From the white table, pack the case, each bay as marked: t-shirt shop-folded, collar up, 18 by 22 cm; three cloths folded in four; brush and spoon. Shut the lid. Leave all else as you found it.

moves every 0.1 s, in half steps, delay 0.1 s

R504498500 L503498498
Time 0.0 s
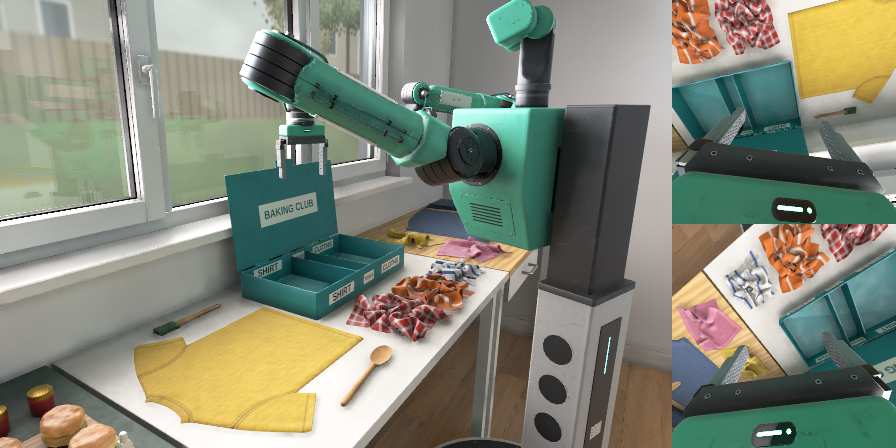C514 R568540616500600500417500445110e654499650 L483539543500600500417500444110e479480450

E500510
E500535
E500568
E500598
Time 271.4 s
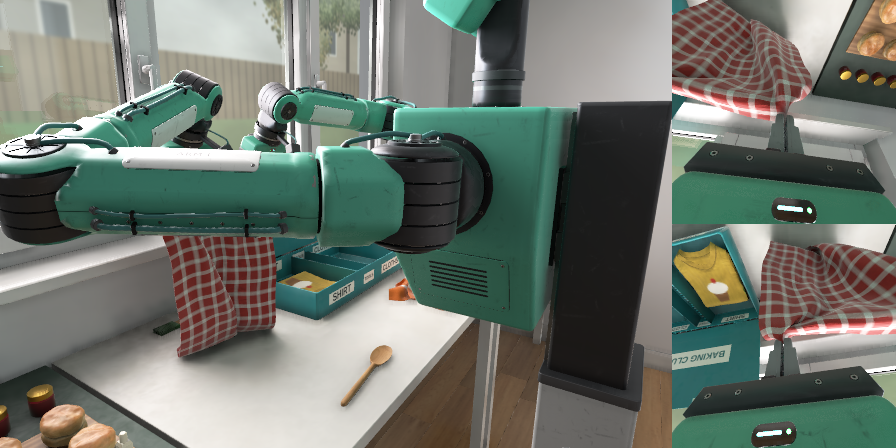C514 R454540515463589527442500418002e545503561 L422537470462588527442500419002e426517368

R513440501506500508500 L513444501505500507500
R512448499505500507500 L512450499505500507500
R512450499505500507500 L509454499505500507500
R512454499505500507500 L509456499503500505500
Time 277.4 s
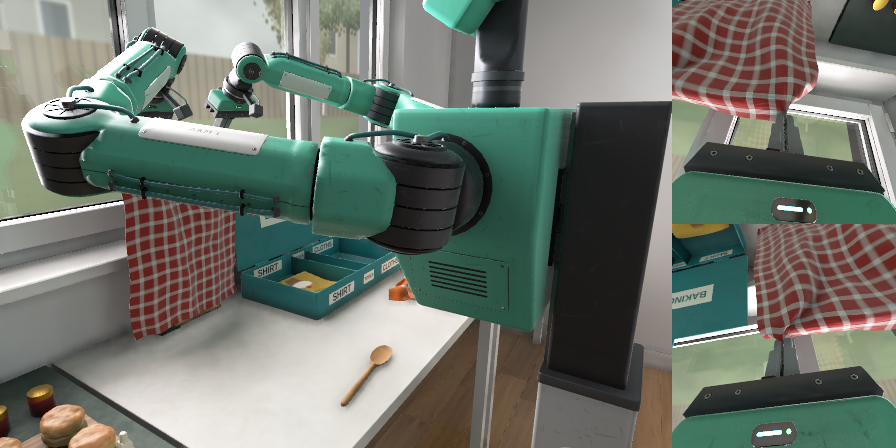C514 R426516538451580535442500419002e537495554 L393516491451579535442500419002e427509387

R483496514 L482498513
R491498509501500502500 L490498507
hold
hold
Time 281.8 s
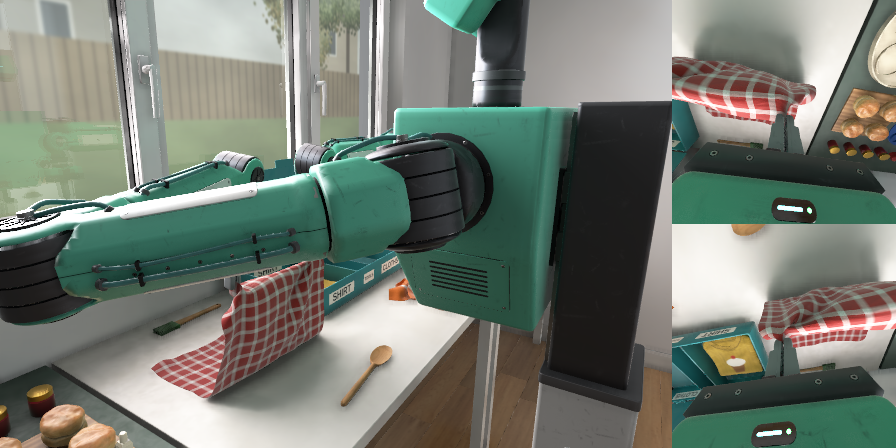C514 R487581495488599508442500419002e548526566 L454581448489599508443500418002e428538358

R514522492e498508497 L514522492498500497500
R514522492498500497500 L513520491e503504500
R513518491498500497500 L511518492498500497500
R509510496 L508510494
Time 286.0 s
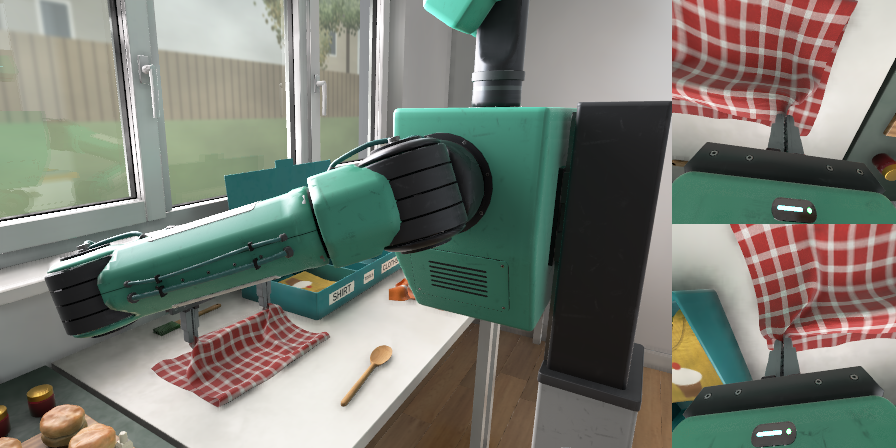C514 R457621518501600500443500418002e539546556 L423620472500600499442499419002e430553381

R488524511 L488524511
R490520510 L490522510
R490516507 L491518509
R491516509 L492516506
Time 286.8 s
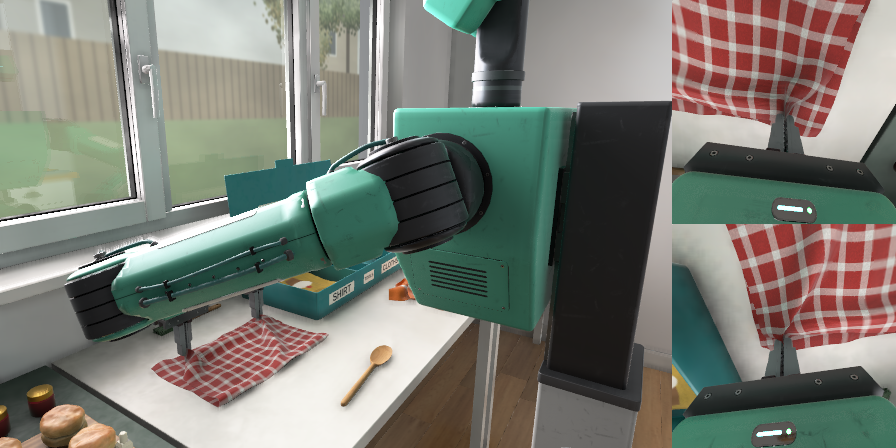C514 R451630521501600500442500418002e536551553 L418630476500600499442499419002e432557386

hold
R503498500
R503498500 L502496499
R502492499 L503490498
R503486498 L505484497
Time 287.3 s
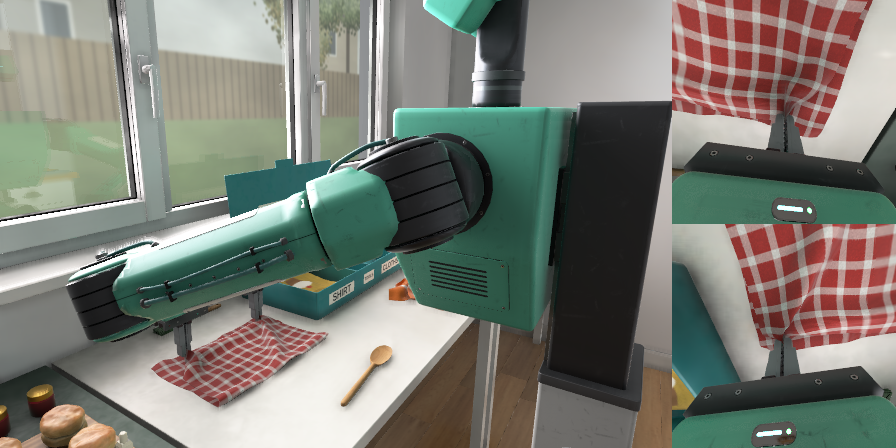C514 R452630521501600500442500418002e536550553 L418630476500600499442499419002e432557386

R504482495e498490501 L504480495
R505480494e496488501 L505476494502500499500
R504478492500502500500e496488501 L506472491
R502476489 L505468489
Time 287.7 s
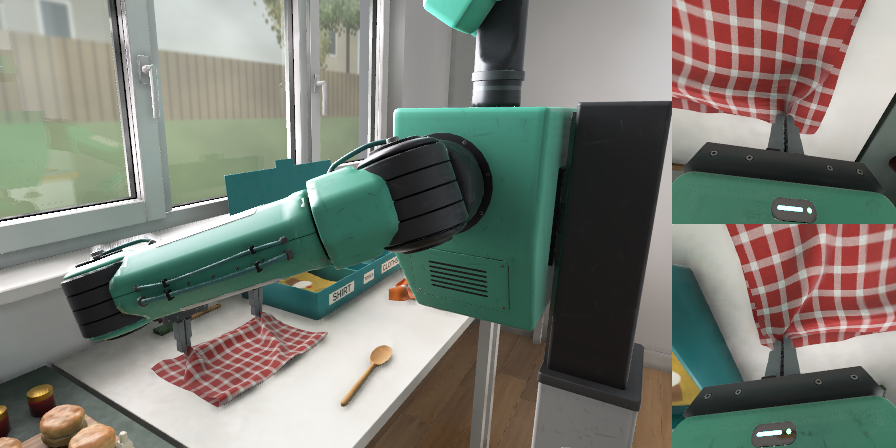C514 R452626520500600500442500418002e536548554 L419625475500600500442500419002e431555383

R501476487 L504466485
R500478483498500501500 L505466482e493480483
R497480478 L503466476
R494482475 L498466472
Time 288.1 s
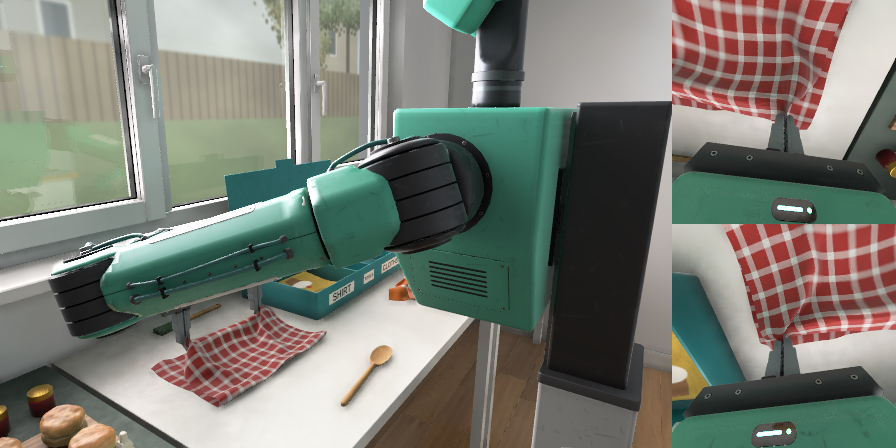C514 R452622517500600500442500419002e535546554 L419619472500600500442500419002e429551379

R492486474 L495474472
R491490477 L493482473
R490494482 L492492479
R491498487 L491498484
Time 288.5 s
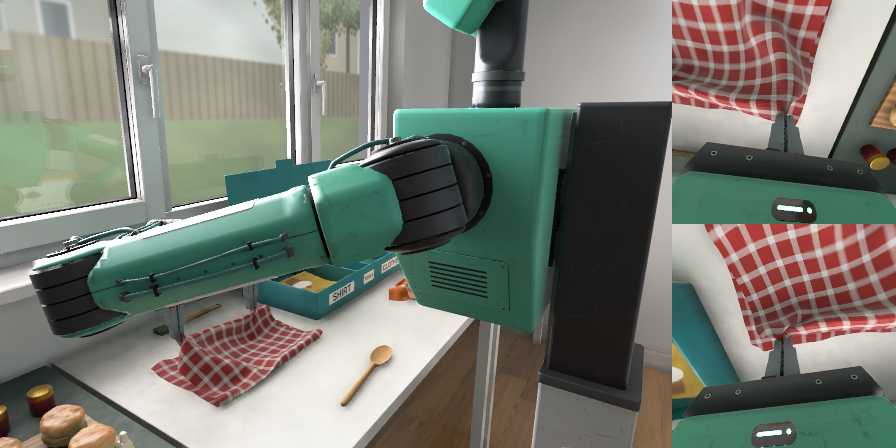C514 R449619512500600500442500419002e532546551 L417614466500600500442500419002e429549373

R493502490 L492504489
R495504493 L493506490
R498502497 L495504493
hold
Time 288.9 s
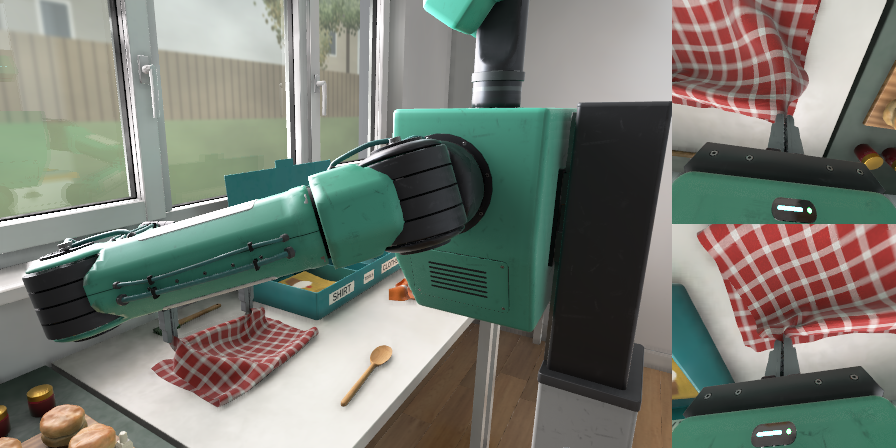C514 R447620510500600499442500419002e531546550 L415615463500600500442500419002e429550372

hold
hold
hold
R510490500 L510490500
R514482500 L514482500
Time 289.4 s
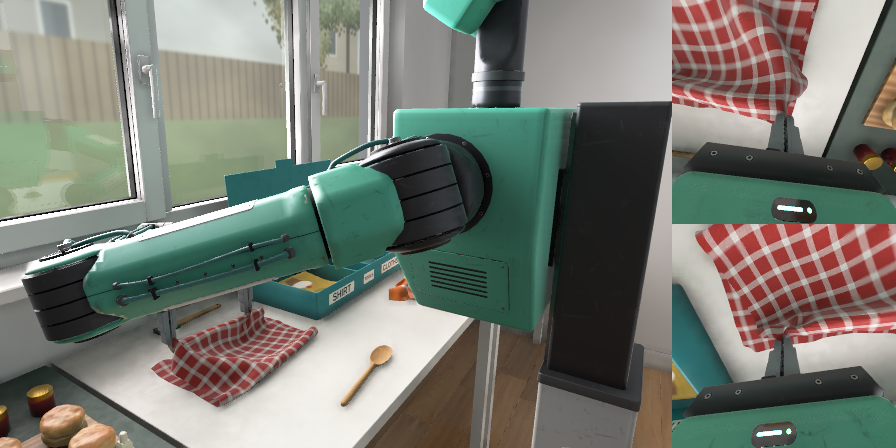C514 R448619510500600499442500419002e531546550 L416615463500600500442500419002e429549372

R519476499 L519478499
R522474499 L522476499
R524472500 L523474498
R527468496502500499500e509478513 L527472496
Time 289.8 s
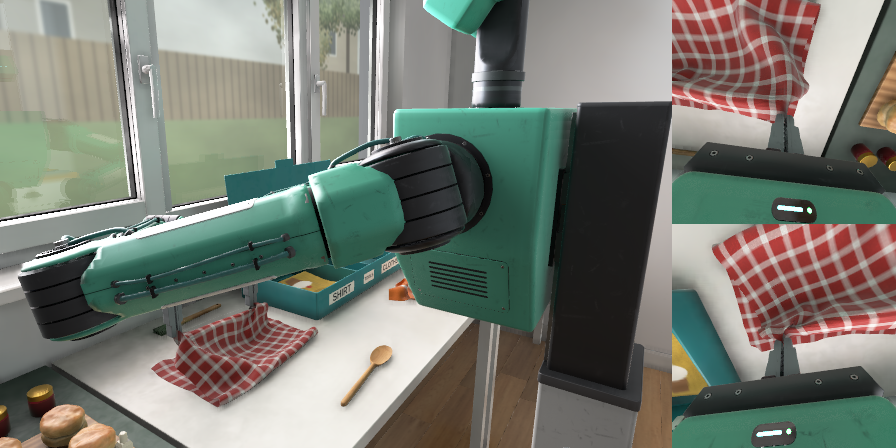C514 R452614510500600499442499419002e534544553 L420610463500600500442500419002e429548371

R533464494 L531468495
R536462492 L534464493
R539460490500498500500 L537464491501500502500
R544458489 L541462488
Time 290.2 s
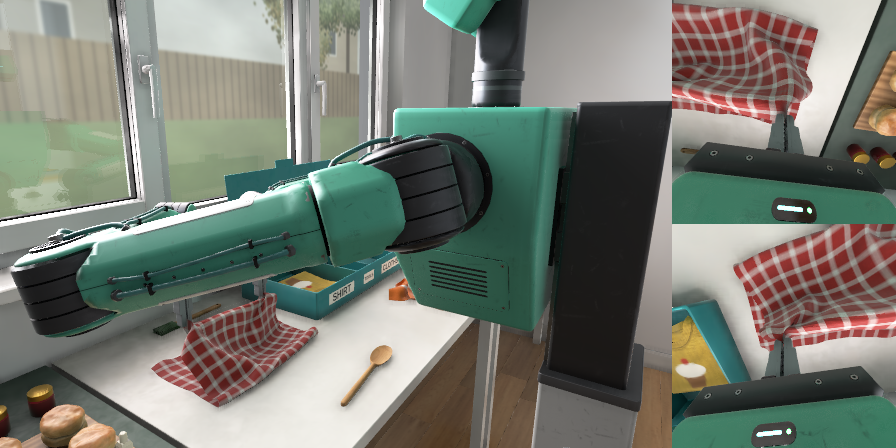C514 R459606508500600500442500418002e538539557 L427603462499600501442500419002e428546368

R546456485501500502500 L544462486501500502500e497482492
R548456481502500503500 L546460482501500502500
R549456480 L547460479502500503500
R550458477501500502500 L548462478502500503500
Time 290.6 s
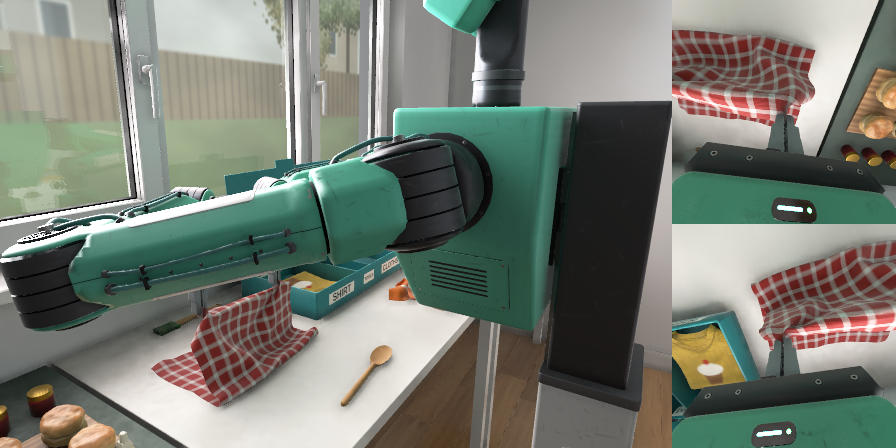C514 R469597504498600502442500418002e543535562 L436595458497600502442500419002e428542365

R552462476502500503500 L547468477
R550470477502500503500e516478513 L544474476501500502500
R545476478502500503500e510482508 L543478477502500503500
R543482477504500502500 L539484480502500503500
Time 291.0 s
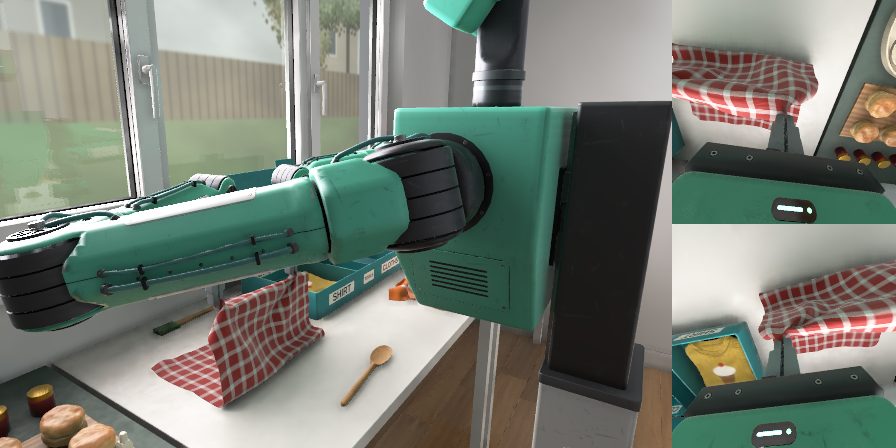C514 R478591500495600503442500418002e546531564 L445589454496600503442500419002e428541362

R539486480 L535488480502500503500
R535488483502500503500 L532490483502500503500
R530490484 L528494485502500503500
R528492485502500503500 L527494486
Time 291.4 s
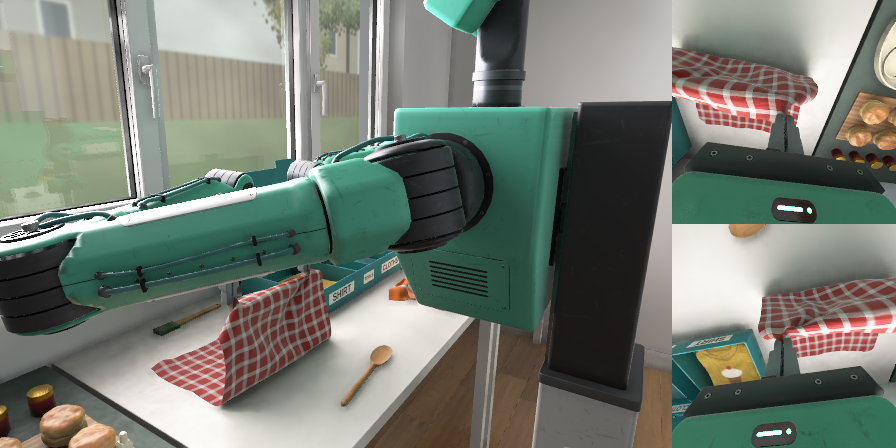C514 R486588495493600505442500418002e548530566 L452587450492600506442500419002e429540358

R525494487 L524496486501500502500
R524496488501500502500 L521496488501500502500
R514498492 L513498494
hold
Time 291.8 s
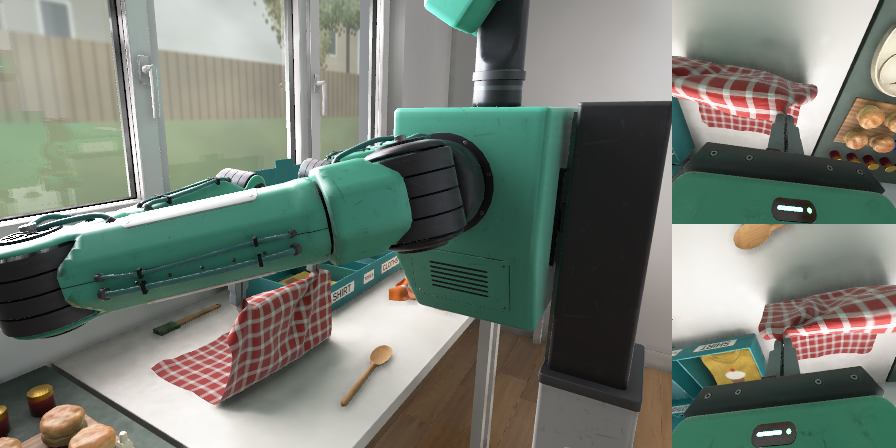C514 R491587493491599506442500419002e549530566 L456587447491599507442500418002e429541357

hold
L502498499
hold
hold
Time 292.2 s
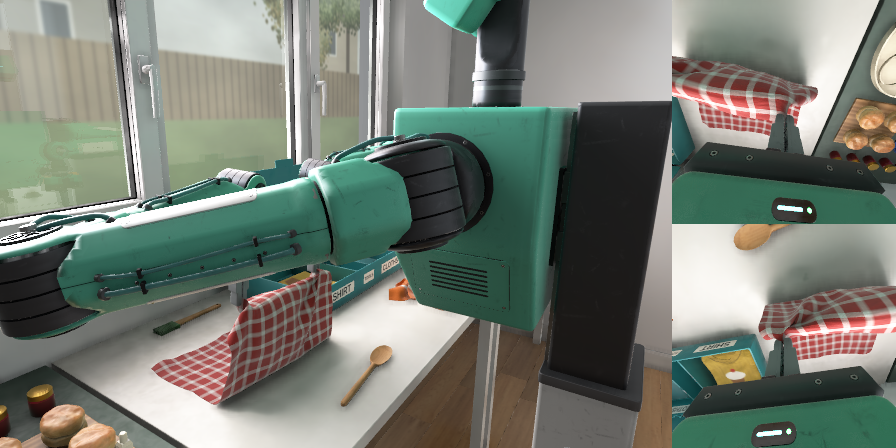C514 R490587493491599506442500419002e549530566 L456587447492599506442500418002e429541357

hold
hold
hold
hold
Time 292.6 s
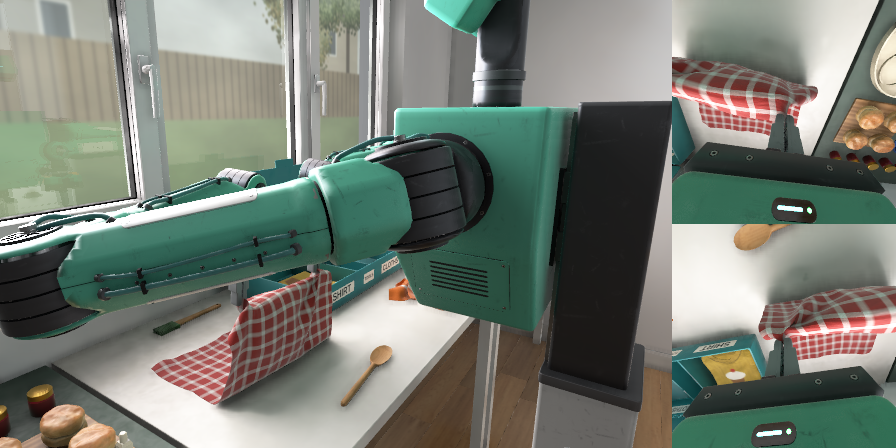C514 R490587493491599506442500418002e549530566 L456587447492599506442500418002e429541357

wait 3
R498500504 L495500503
R493502507499500498500 L489500508
R490502507 L488500511499500498500
R489504508499500498500 L488502511
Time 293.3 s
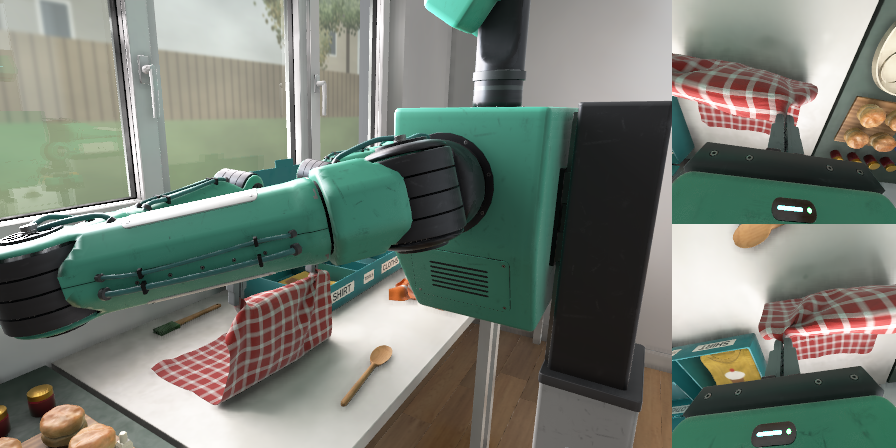C514 R489588494492600506442500419002e549530566 L454587449492600506442500419002e429541358

R489504508 L485502510497500500500
R490504510499500498500 L485502510497500500500
R488506511499500498500 L485504513499500498500e498494514
R486508512499500498500 L483506514499500498500
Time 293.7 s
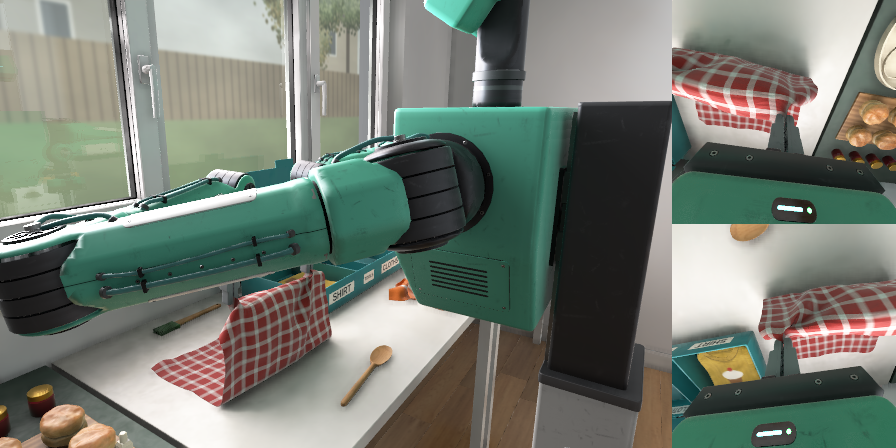C514 R485589496493600505442500419002e548531566 L450588451493600504442500418002e428540360

R484510512498500497500 L480506517499500498500
R482512513 L477506516499500498500
R480512517499500498500 L477508516498500497500
R478514518499500498500 L477510519
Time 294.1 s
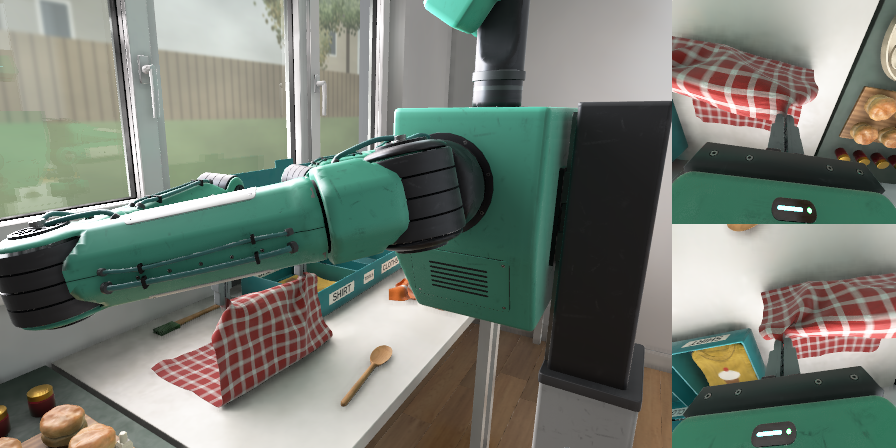C514 R482592499495600503442500419002e548532565 L446590455495600503442500419002e428541362

R477518519498500497500e491504494 L475514520498500497500
R476524522498500497500 L471520521
R473528521498500497500 L469524522496500498500
R473530521498500497500 L469526522496500498500
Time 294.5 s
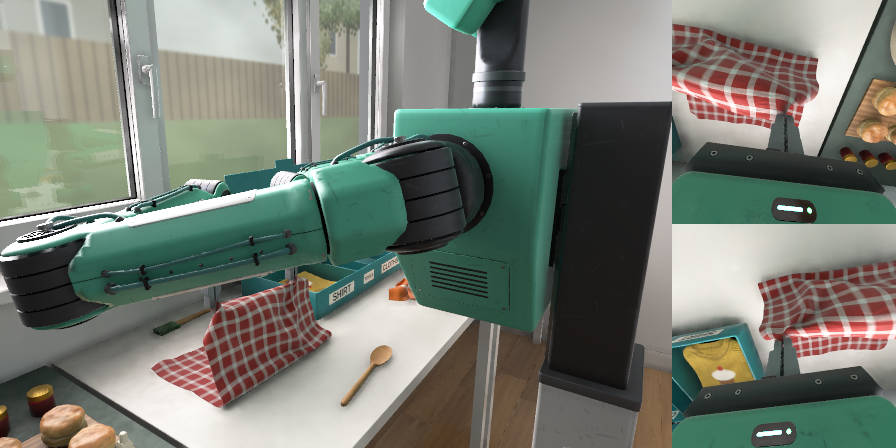C514 R475597504498600501442500419002e546534564 L439594460498600501442500418002e428543367

R473532524 L469528522497500500500
R472532522499500498500 L469532522497500500500
R472532522 L467534523495500503500
R470536523 L466534524495500506500
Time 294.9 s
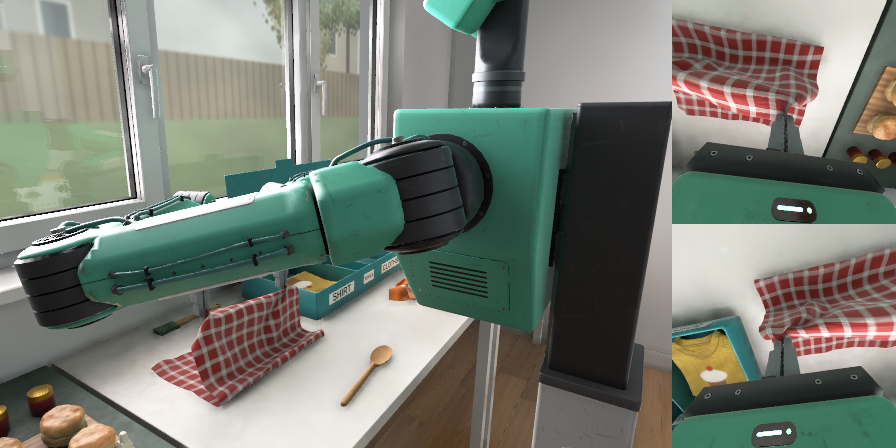C514 R468605509500600500442500419002e544538562 L431602465499600498442498418002e428546373

R470538524 L469536522495500506500
R472538522 L471536521493500505500e502506538
R475538520 L474536518492500506500
R475536520500498503500 L477534519493500507500
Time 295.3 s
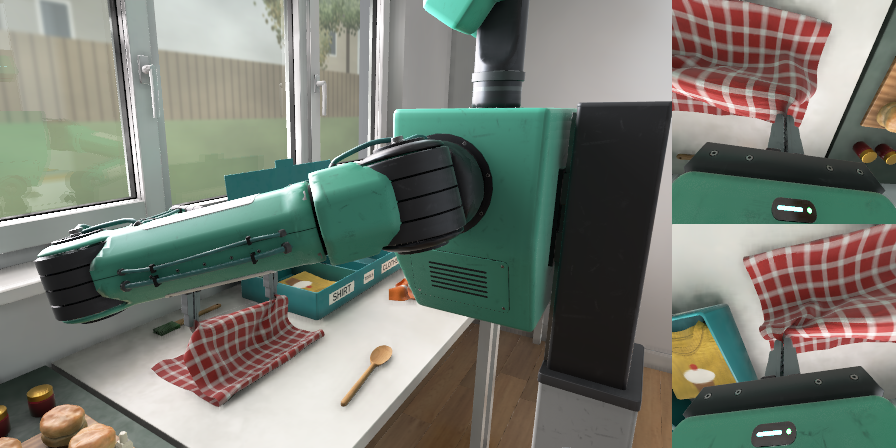C514 R461614513500600500442500419002e541543559 L424610470496600493442491419002e428547381

R477536519498500504500e493516490 L479536515491500509500
R478534518497500502500e492516489 L482534513491500509500
R482530515497500502500e492516489 L488530514492500506500
R485528513498500504500 L494528512492500506500
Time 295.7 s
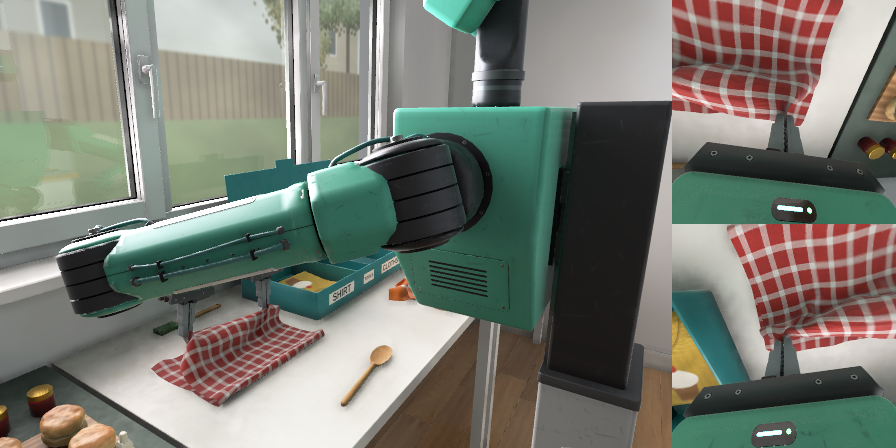C514 R456621517499600497442497419002e540546557 L420618473491599487443484419002e430550389

R488524514498500504500 L500524514495500506500
R491518511 L507518517496500505500
R491512509 L511512519
R493510505 L514508520
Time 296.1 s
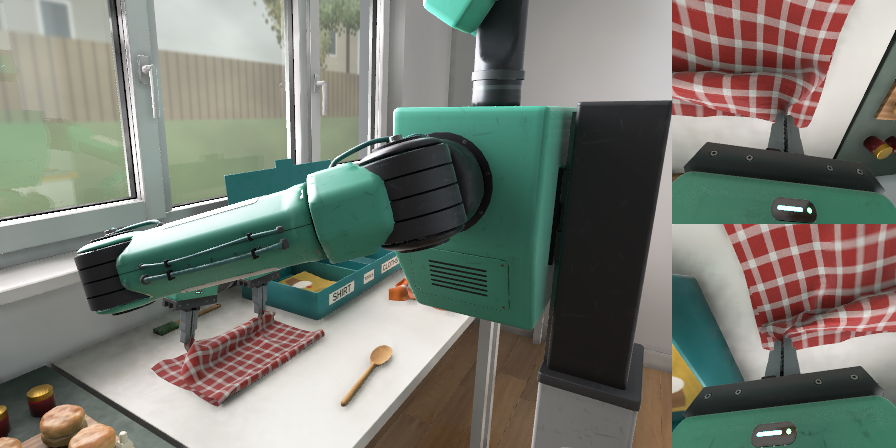C514 R454626520497600496442495419002e540548556 L420622476488598483444479420002e431551393

R495508503 L514506520
R497508502 L514506520
R498506501 L513510518502500499500
R498506501 L512512516503500498500
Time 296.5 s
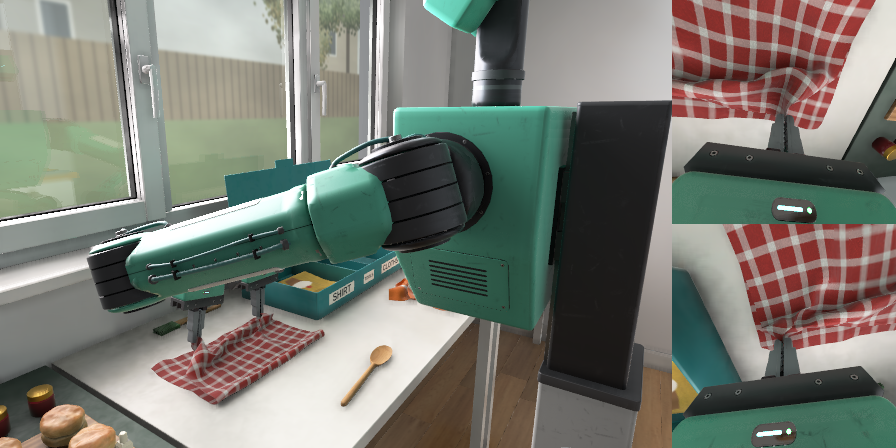C514 R452628521497600496442495419002e539550555 L423625481488598484444480420002e433553399

R498504501 L511512512505500497500
R498504501 L509510509
R500502500 L505508507503500498500
R500502500 L503508505
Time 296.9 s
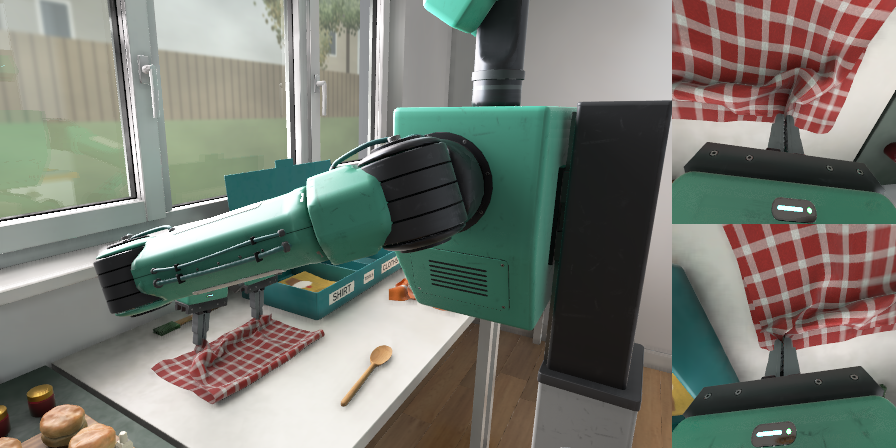C514 R452630521497600496442495419002e538551555 L425628484490599486443483419002e434555400

R501502502 L502508503502500499500
R501502502 L501508502503500500500
L501506502504500499500
R502500499 L503506500
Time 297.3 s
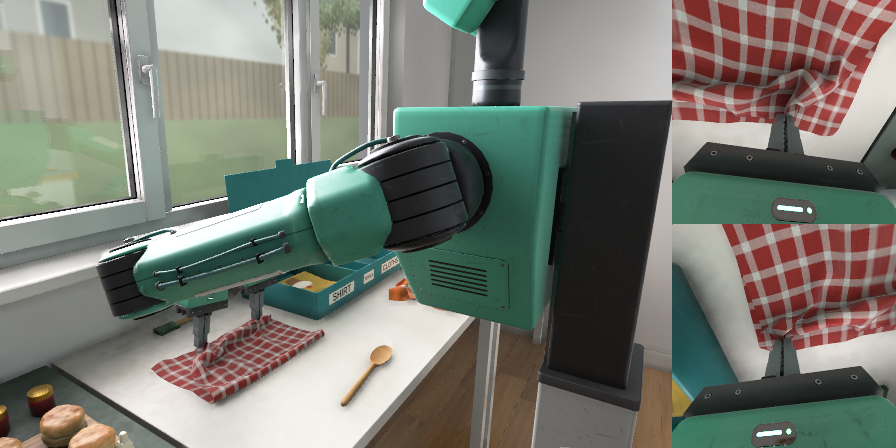C514 R451630522497600496442495419002e538551554 L425630485491599488443485419002e434557400

hold
L502500499
hold
hold
R507496495 L503496498502500499500
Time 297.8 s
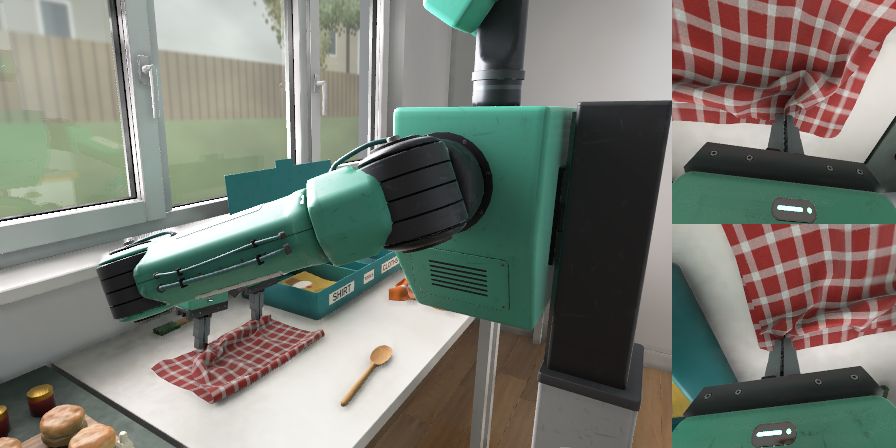C514 R451630521497600496442495419002e538551554 L425630485491599489443486419002e434557400

R515496490 L505494497502500496500
R523494484502500499500 L507492493504500495500
R528492480503500498500 L509492491505500497500
R528490478503500498500 L509492491505500497500
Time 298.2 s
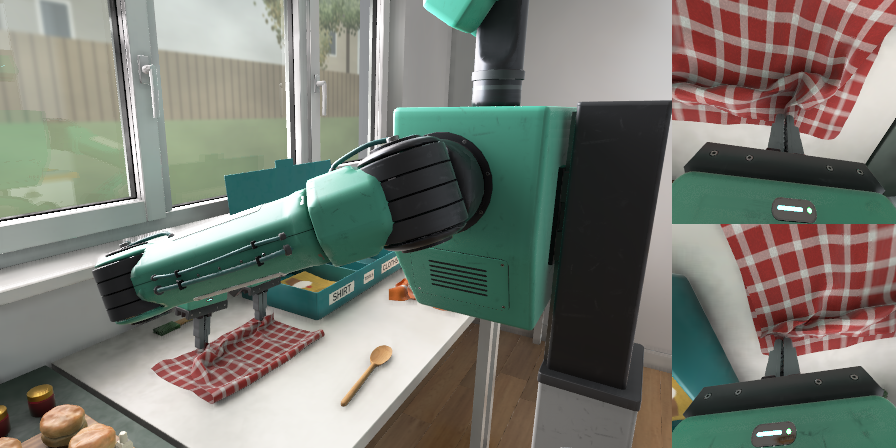C514 R455630519498600498442497419002e540551556 L426629484494599491443489419002e434557397

R529490479502500496500 L509490491505500497500
R526492484502500496500e500492503 L507492493505502497500
R518494487502500499512 L507494495503502498512
hold
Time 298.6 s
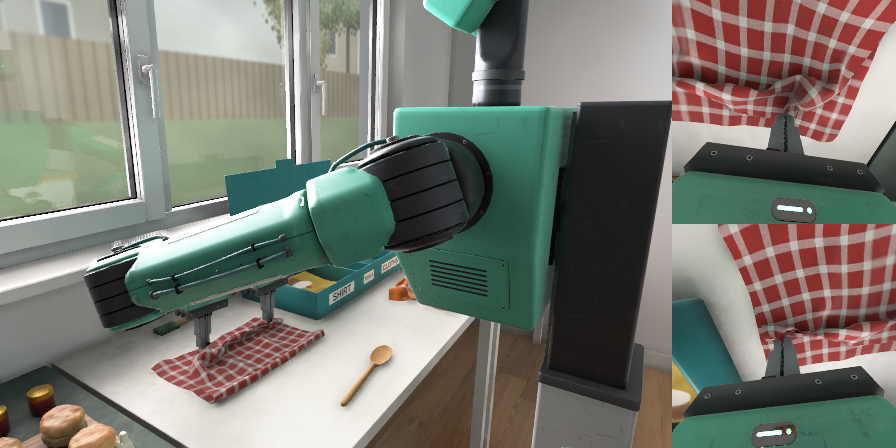C514 R460628515500600500442499418005e541549557 L427628482496600494442493419004e433557394

L502498499
hold
R503498498500500500514 L502498499500500500514
R503496498 L502496499
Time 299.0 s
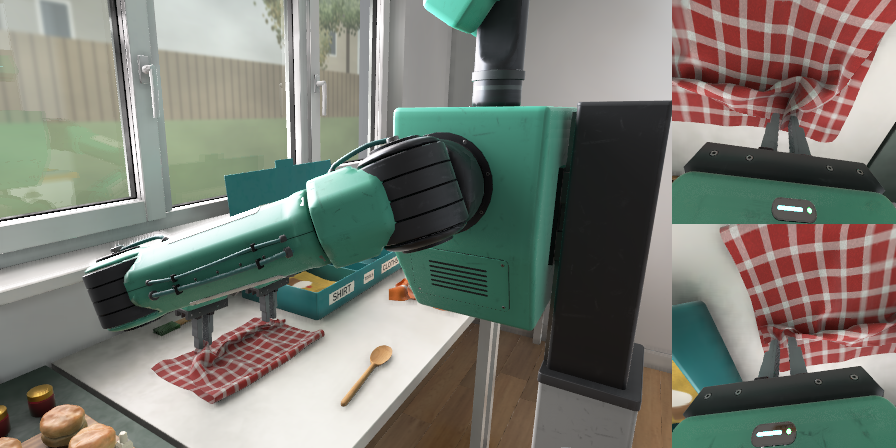C514 R461628515500600499442499419028e541549557 L427628482496600494442493419028e433557393

R502494499 L502492499
R501488502 L500484500502500499500e496488501
R503482500500500500503 L499478498503500498504
R501476502 L495472496505498497500
